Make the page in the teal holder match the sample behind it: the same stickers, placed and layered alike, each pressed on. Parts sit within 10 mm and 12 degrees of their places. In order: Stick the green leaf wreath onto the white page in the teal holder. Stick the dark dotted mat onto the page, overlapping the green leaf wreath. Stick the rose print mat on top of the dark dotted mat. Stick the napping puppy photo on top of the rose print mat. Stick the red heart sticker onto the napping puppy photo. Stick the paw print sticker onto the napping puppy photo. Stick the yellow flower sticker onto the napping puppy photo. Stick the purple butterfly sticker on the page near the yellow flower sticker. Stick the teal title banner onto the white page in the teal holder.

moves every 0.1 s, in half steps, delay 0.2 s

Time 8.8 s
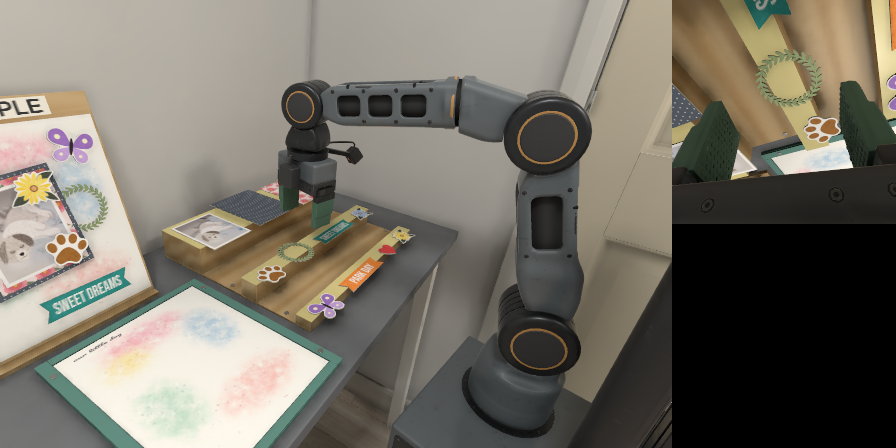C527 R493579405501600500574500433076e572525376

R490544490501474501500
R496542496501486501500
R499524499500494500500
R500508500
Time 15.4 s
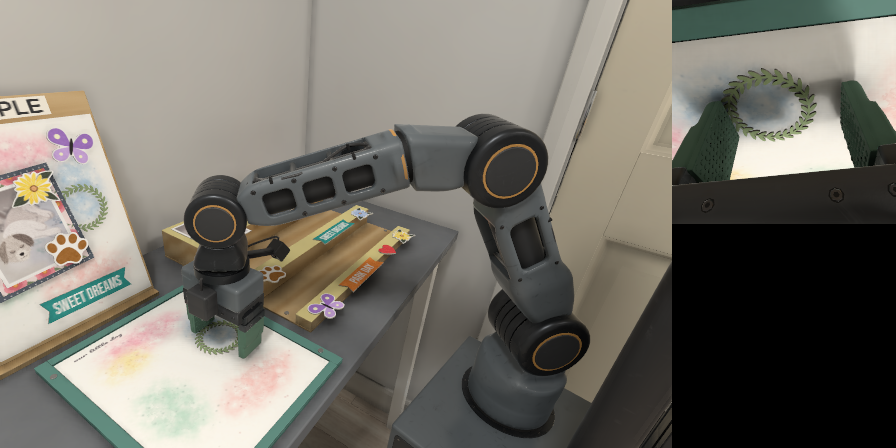C527 R471602352500600500589500453077e553533364

R500504500
R500504500
hold
hold
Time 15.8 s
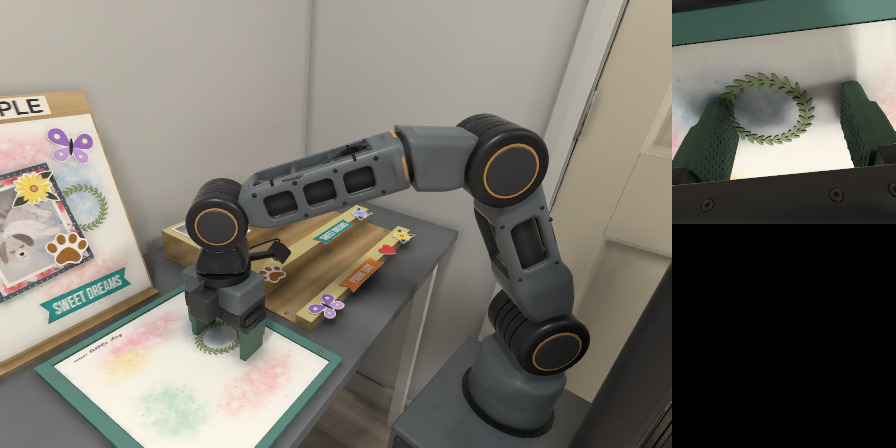C527 R472603352500600499588500453077e553533364

R500488500
R499474501500500500500
R500452506501500504500
R501434513506500508493
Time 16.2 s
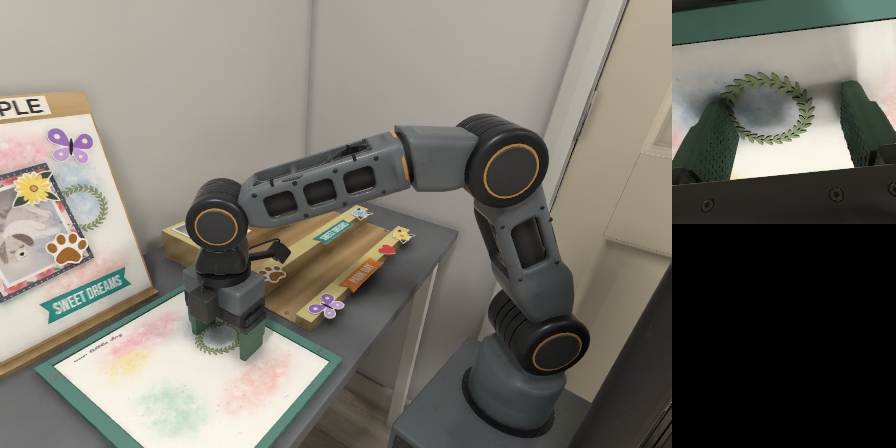C527 R472602352500600500588500453077e553533364

R506426537510502518500
R508432562514504525487
R514452585517502528500
R515474598518502530493
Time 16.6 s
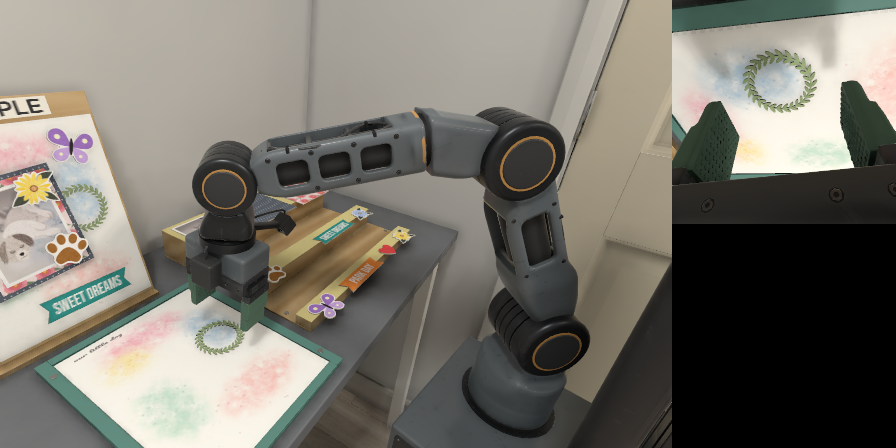C527 R472588358490599505587511453070e562528366

R515486603518504530500
R517488605517504528494
R518490606517502528500
R518490606518502530497
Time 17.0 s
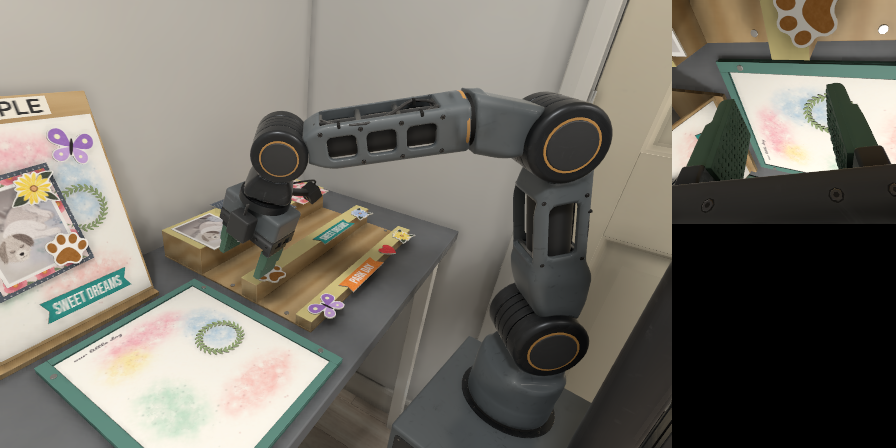C527 R475582376471594516582533454059e573525369

R518490603518504530500
R518490603518504530500
R518490606518504530500
R517492605518504527500
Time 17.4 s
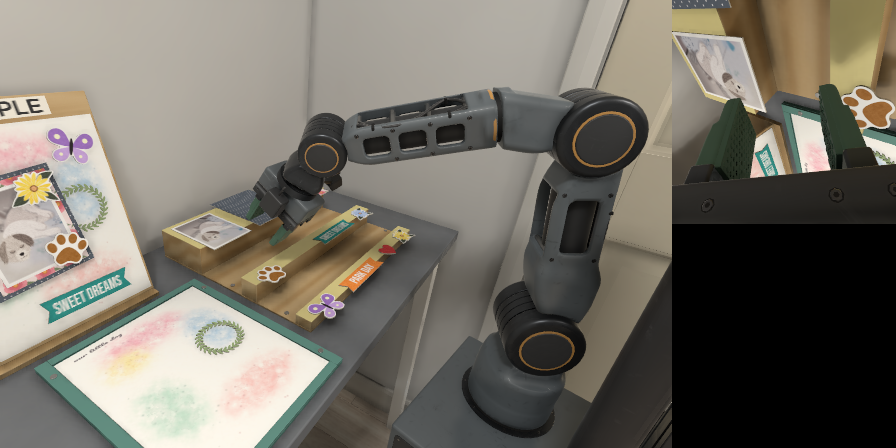C527 R478580399452583528571556458050e584523370

R510504595516502521500
R501516583510502516500
R491526559506502508500
R486530534
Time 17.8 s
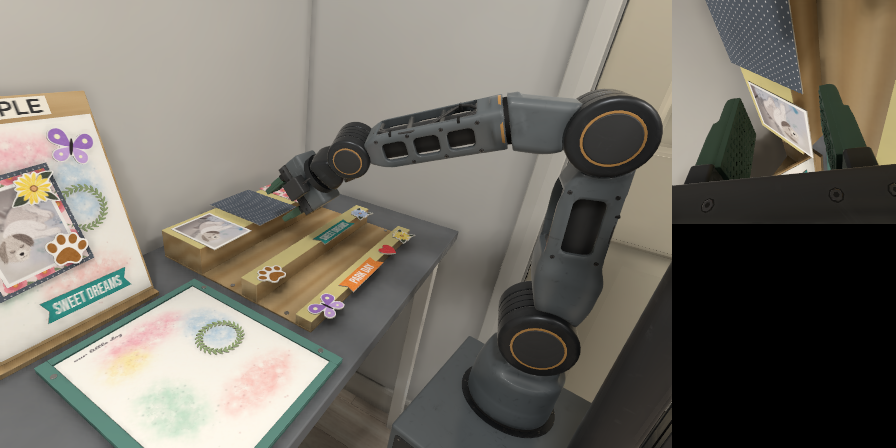C527 R481579423436567539557574465050e587523371

R490522516
R497508506
hold
hold
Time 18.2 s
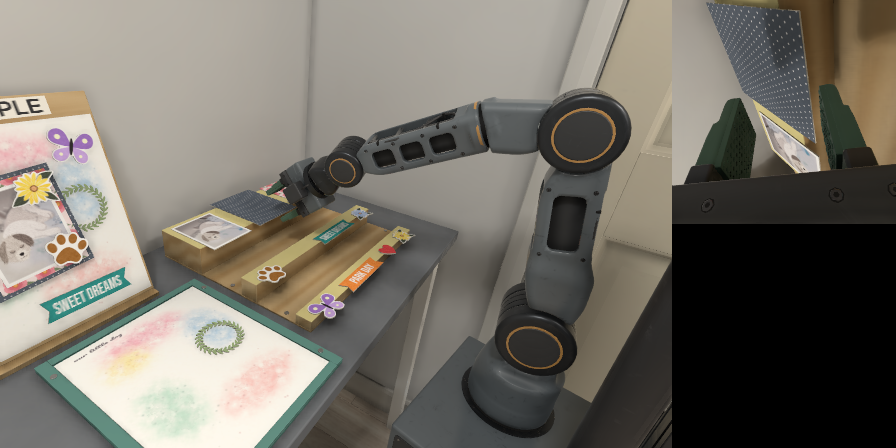C527 R479584430435565540555576466050e583523373

R490510507
R482522516
R477526517
R480518514
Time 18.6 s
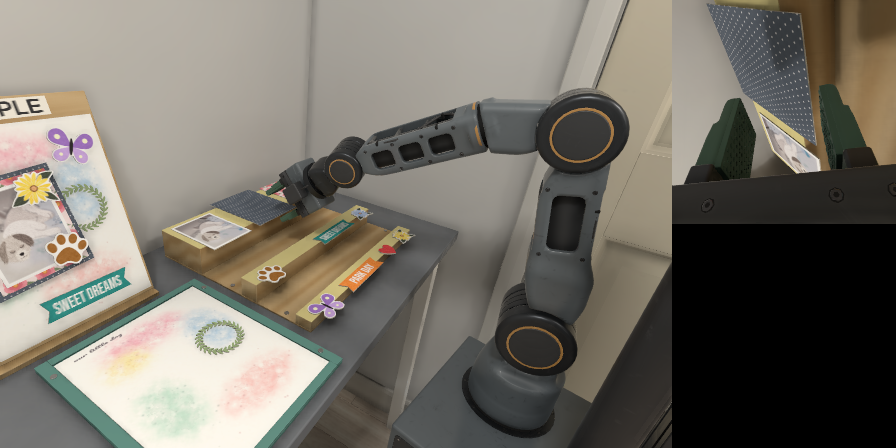C527 R479585430435564540555576466050e581523374

R489504508
R497492503501500501460
R500488500501500501460
R500490500500500500460
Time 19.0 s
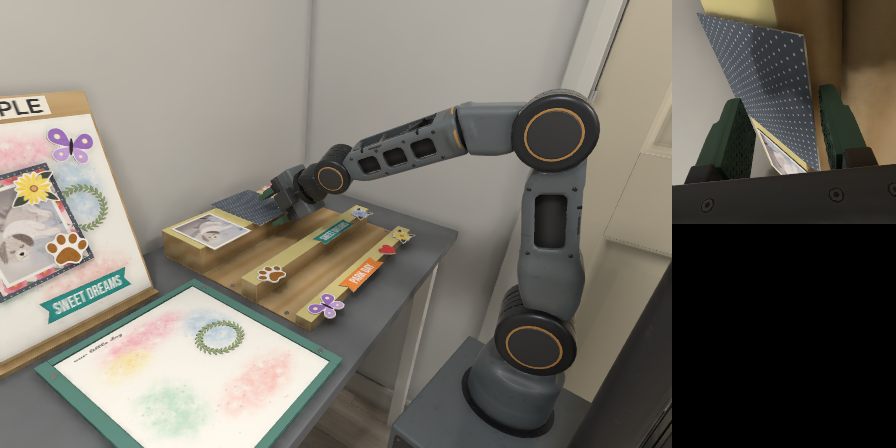C527 R474589433435565540555576466050e576524377

R501488499
R501488499
R501488499500500500460
R503486497500500500466
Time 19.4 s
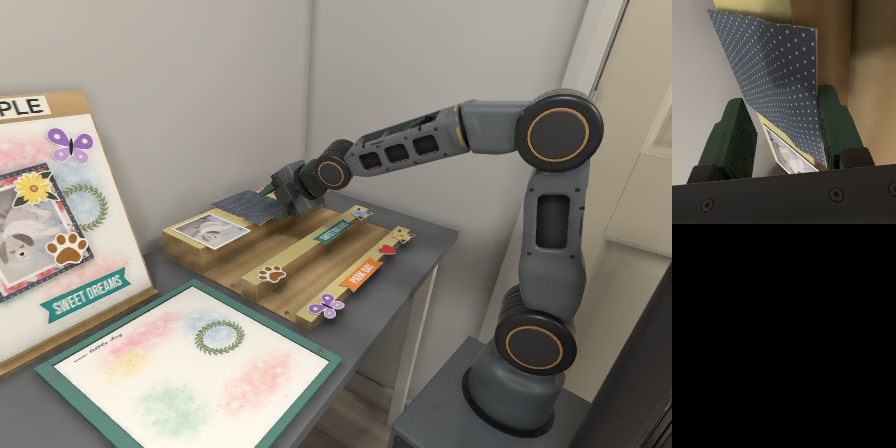C527 R475586433435564540554577466043e577524376

R506480497
R506476497
R507470496
R508466494
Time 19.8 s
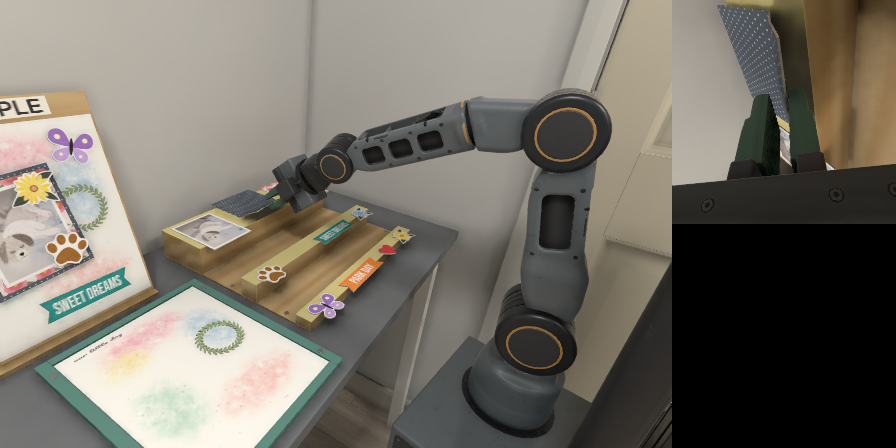C527 R475583433435564540554577466007e579524375

R510460493
R514454492
R514448492
R513440493
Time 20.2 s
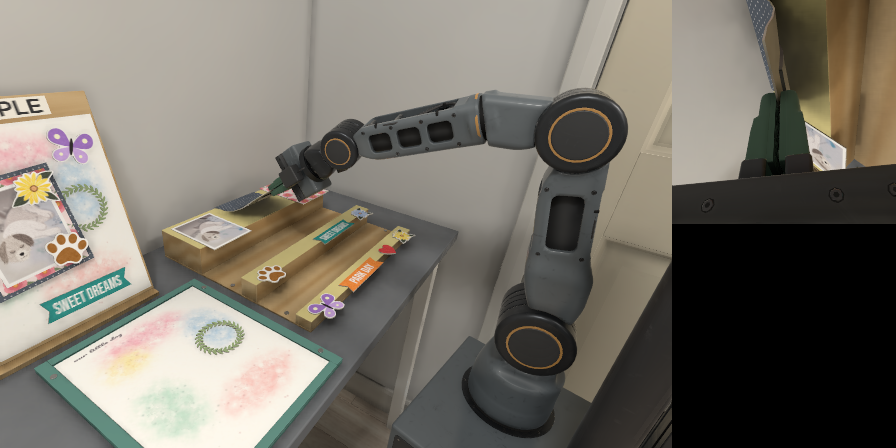C527 R477575431435564541554577466001e583523373

R508440494
R507446496
R503468497
hold
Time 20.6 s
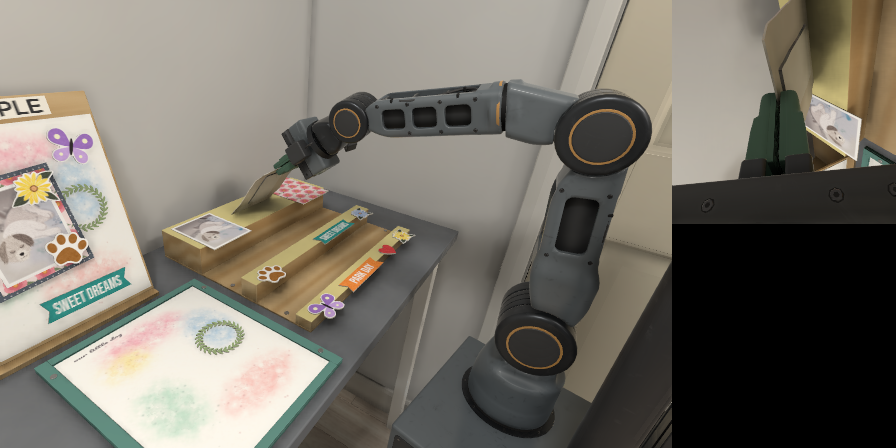C527 R480562430435564540554577466001e588523371

hold
hold
R492504475500498500500
R482508445
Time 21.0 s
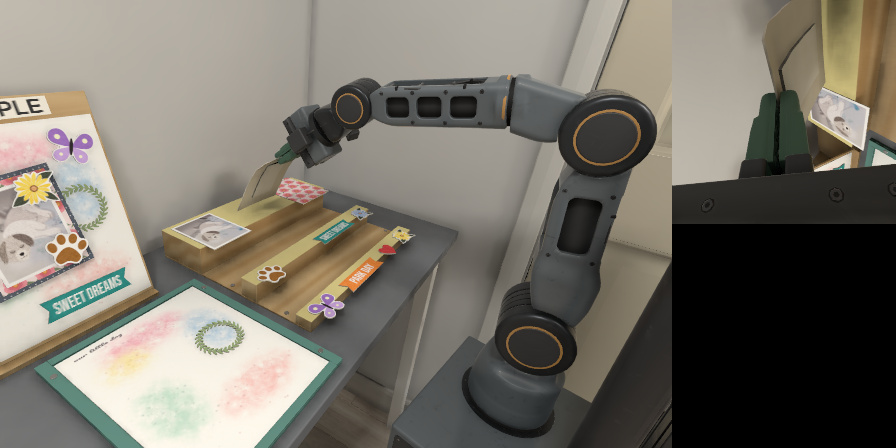C527 R480559429435564540554577466001e588523371

R473508419500498500500
R469510407500496500500
R466510398
R465510397500496500500
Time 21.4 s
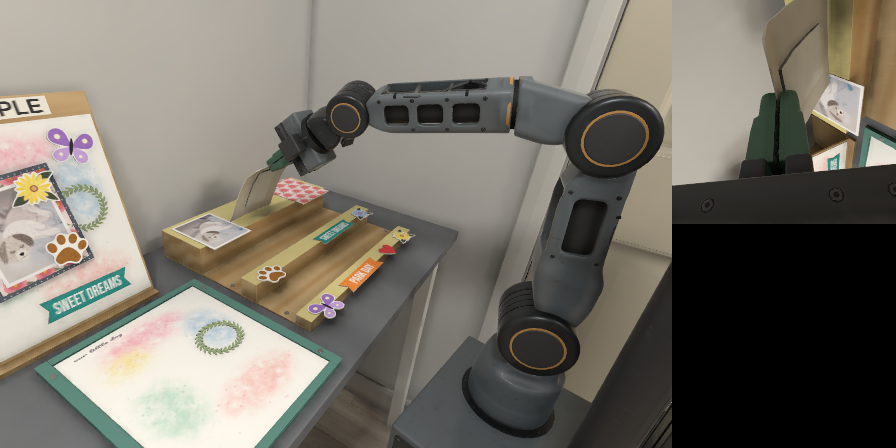C527 R477560419434564540555577466001e589523370

R463508395
R463508395499496499500
R463508395
R463508395499496501500
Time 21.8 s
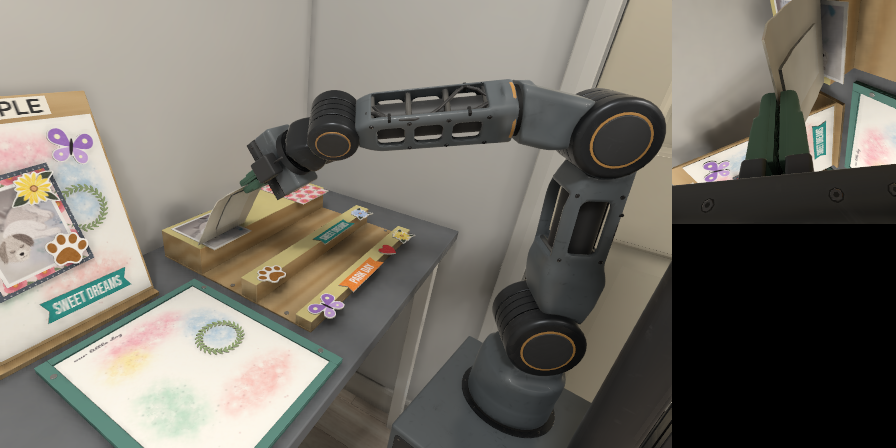C527 R470562396434564539556577468001e587523369

R466506395
R466506395500496500500
R463506395
R463508398500496500500
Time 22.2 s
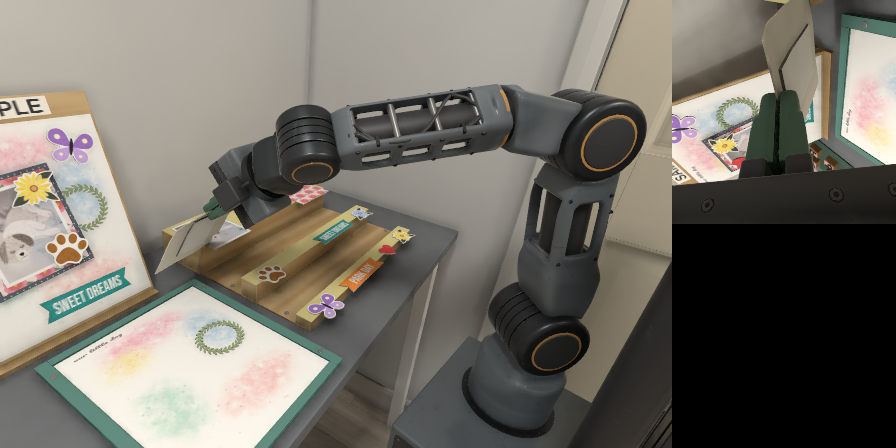C527 R461564371433564537556577469001e576524366

R466514404
R469522415500496500500
R476534442
R487542467
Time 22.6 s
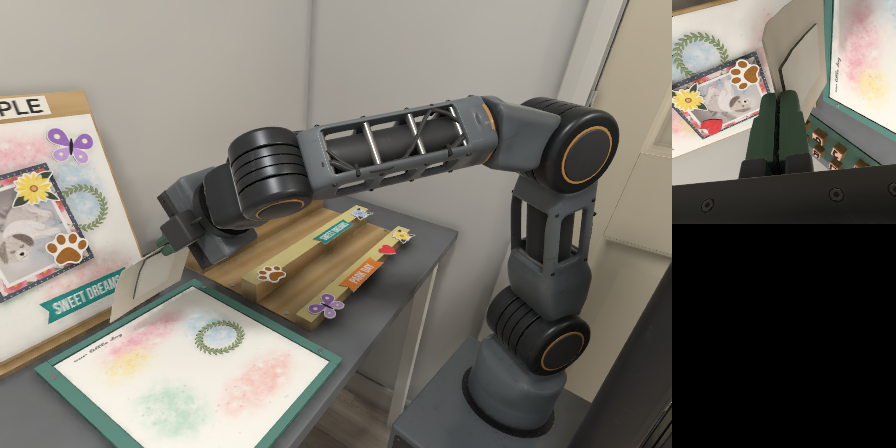C527 R455566351432564536557577471001e568527361

R513542479499498499500
R537540477497498497500
R548540477496500496500
R545548477497500494500
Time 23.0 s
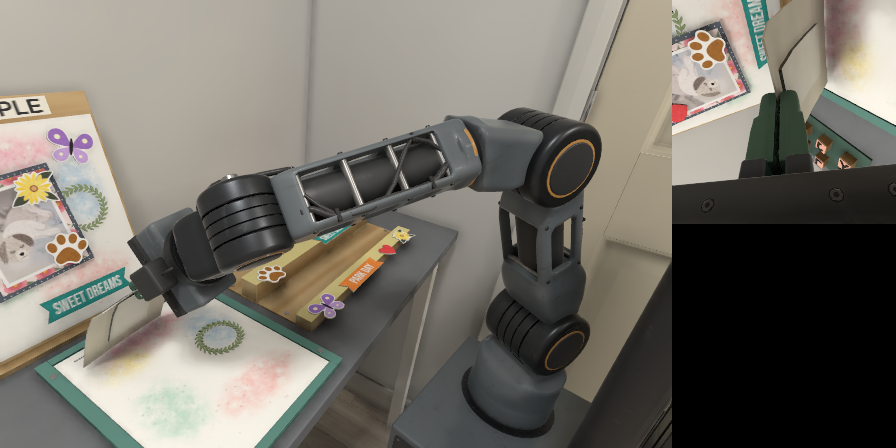C527 R453574342432565535558576471001e563529357

R542554477499500496500
R540558480499500496500
R535558482497500494500
R531554486497500494500
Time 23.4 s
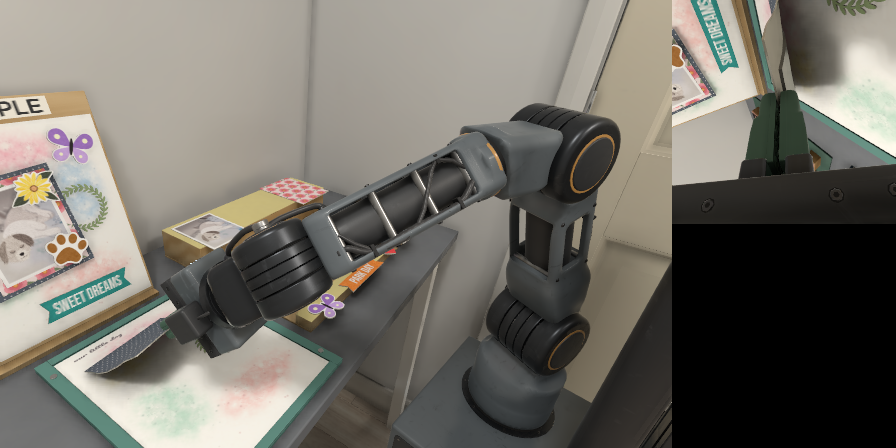C527 R464586336434567533560574470001e568527357

R524542487497500494500
R518528490
R516518493
R513510496497500497540
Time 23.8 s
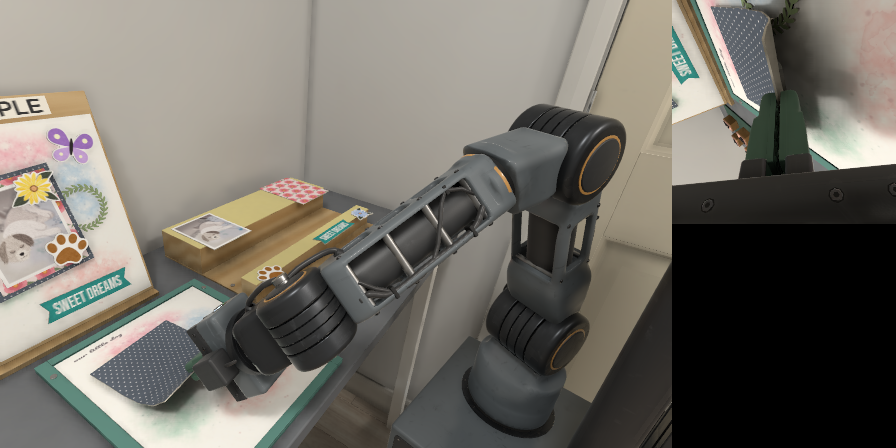C527 R469596333436570532563571469001e568527356

R507504499492500486540
R500502500489500475540
R497502500484500470540
R497504503483500469540
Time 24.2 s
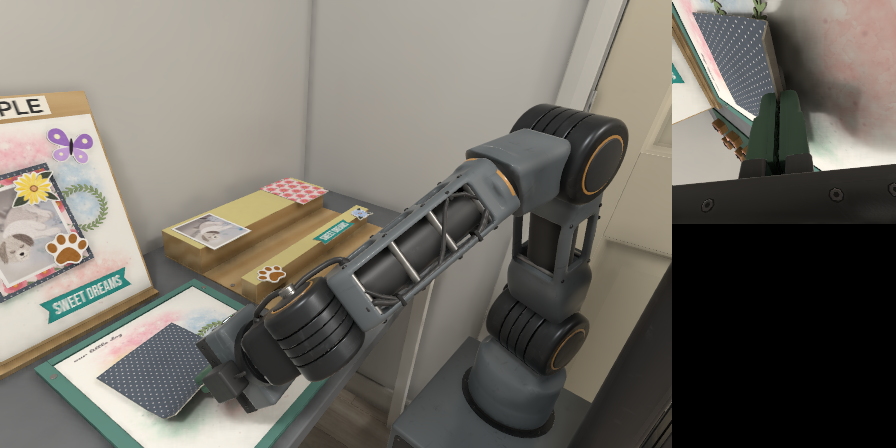C527 R472598332440574530566567467002e568527356

R497504503484500470535
R497506500484500470500
R497508500483500469500
R497508503483500469500
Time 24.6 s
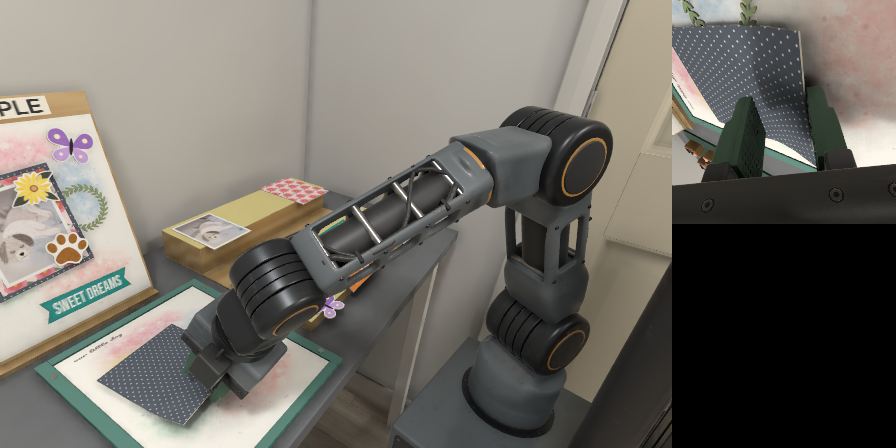C527 R471599332459589521579547460039e564528357

R497508503486500469500
R496508501484500470500
R497508500484500470500
R499506501486500472500
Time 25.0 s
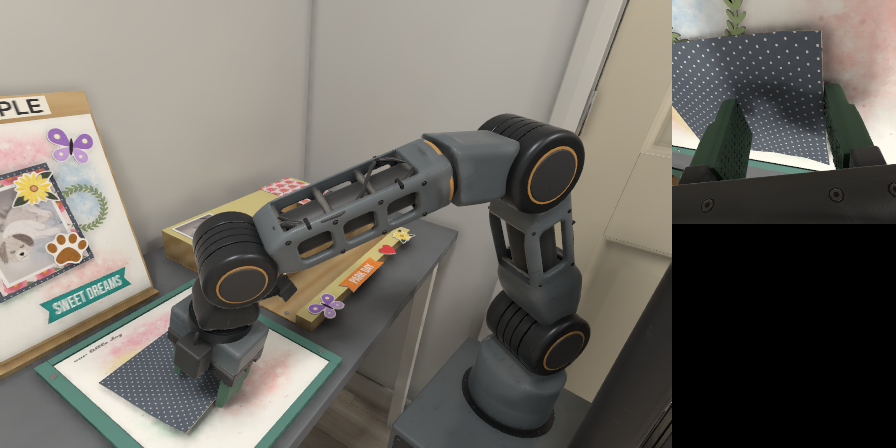C527 R471601333481598510587522456056e557531357

R499504501490500482500
hold
hold
hold
